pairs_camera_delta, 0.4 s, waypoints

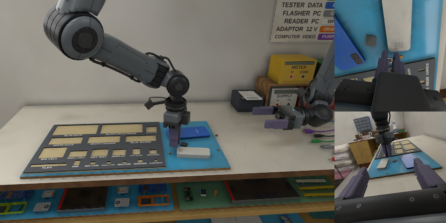R 329 20 917, -100 2 -9, -9 -41 91, 94. L 25 103 895, -1 91 41, -34 38 -86, 12. Base. Camera 499, 1 -91 -40

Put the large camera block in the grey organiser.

R: position x=+0 y=+0 z=+0 | L: position x=-142 y=+20 z=-47 rotation rx=+0.2 ry=-13.0 rz=-5.9 grip=-3
